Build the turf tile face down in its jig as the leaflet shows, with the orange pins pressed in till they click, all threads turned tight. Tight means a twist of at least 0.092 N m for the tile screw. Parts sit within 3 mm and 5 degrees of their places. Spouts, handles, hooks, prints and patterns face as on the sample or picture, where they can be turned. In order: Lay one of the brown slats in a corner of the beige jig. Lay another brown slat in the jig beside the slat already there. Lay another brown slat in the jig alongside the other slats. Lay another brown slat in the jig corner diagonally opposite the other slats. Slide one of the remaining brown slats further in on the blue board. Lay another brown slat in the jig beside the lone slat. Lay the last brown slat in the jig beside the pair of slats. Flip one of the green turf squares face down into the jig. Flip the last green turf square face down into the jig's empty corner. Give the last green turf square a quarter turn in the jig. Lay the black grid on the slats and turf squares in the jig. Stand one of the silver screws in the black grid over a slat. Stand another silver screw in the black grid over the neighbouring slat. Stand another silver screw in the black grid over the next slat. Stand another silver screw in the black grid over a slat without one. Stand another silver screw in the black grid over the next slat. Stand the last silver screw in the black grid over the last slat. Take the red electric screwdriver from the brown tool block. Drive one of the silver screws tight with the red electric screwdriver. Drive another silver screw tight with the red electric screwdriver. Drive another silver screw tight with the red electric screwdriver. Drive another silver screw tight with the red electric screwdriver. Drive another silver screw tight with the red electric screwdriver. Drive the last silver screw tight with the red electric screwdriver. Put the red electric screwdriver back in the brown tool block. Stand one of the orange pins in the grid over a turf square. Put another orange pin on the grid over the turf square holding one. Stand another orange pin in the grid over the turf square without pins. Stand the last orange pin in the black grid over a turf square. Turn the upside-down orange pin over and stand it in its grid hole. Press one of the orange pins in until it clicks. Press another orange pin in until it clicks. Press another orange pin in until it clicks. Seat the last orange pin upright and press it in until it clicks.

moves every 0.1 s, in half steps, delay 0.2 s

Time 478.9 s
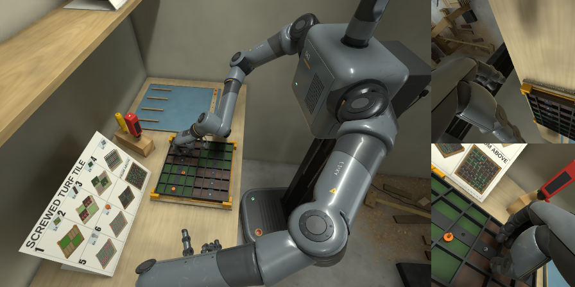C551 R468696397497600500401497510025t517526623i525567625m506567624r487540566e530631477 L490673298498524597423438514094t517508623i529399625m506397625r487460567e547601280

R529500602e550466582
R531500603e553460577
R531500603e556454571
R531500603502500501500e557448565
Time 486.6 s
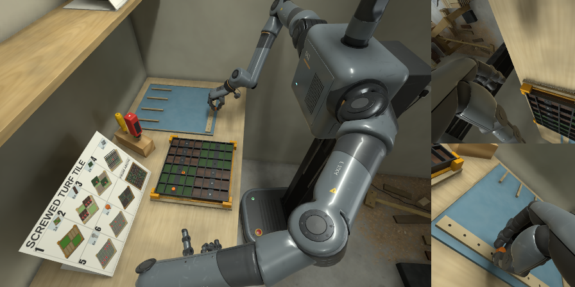C551 R502695466496600501401496511004t517534623i524556624m506555625r486543557e574596522 L490673298498524597423438514094t517508623i529399625m506397625r487460567e547601280

R501500390e456586461
R501500390e457590450
R501500390501500498500e458590441
R501500390e457584431
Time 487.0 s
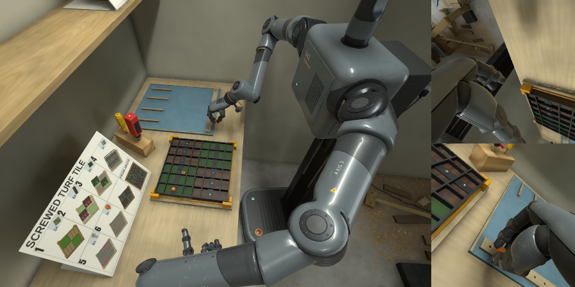C551 R502695442496600500401496511004t517534623i524556624m506555625r486543557e566615516 L490672298498524597423438514094t517508623i529399625m506397625r487460567e547601280

R500500392e456574424
R501500390e457566418
R501500390498500499500e459558411
R501502394e461548411
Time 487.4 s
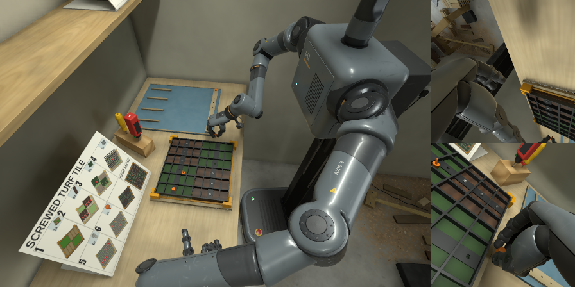C551 R502695419497600501401497511004t517534623i524556624m506555625r486543557e557633501 L490672298498524597423438514094t517508623i529399625m506397625r487460567e547601280

R504510405e470538416
R504518421
R503522446
R504520470
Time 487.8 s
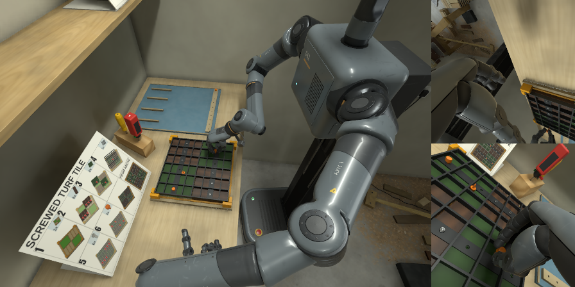C551 R502696396497600501401497511004t517534623i524556624m506555625r486543557e549644482 L490673298498524597423438514094t517508623i529399625m506397625r487460567e547601280

R503512488
hold
R500500500
hold
